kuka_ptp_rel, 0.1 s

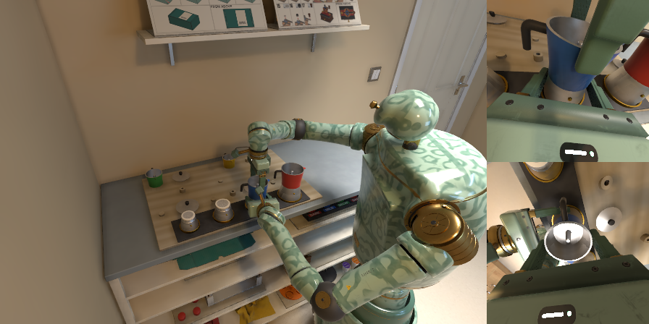R joints 91 30 -68 94 -149 137 167, 522 -143 998, 0 0 -100, 39 -92 0, 82. L joints 57 15 -65 91 -118 34 -31, 520 -139 923, 26 -92 -30, -96 -27 1, 73. Torso joints 279. Base. Camera 500 725 1637, 7 -84 -53, -100 -9 0

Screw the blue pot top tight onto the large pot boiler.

R: PTP_REL {A1 -0.03, A2 0.03, A3 0.01, A4 0.19, A5 -0.10, A6 -0.10, A7 0.12}
R: GRIP(97.7)
L: PTP_REL {A1 -0.18, A2 0.04, A3 0.20, A4 0.30, A5 -0.65, A6 0.27, A7 0.69}
L: GRIP(97.2)
